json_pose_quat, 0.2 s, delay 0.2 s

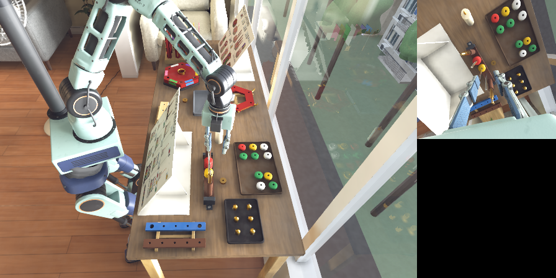R 409 -241 214, 0 0 -100, 82 -58 0, 42. Base. Camera 140 -758 921, 27 60 -75, 92 -39 2
{"arm": {"position": [0.409, -0.241, 0.214], "rotation": [0.001, 0.888, 0.460, 0.002], "gripper": 0.042}, "base": [0.000, 0.000, 0.000]}

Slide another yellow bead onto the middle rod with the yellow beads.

{"arm": {"position": [0.447, -0.254, 0.199], "rotation": [-0.001, 0.948, 0.318, 0.001]}}
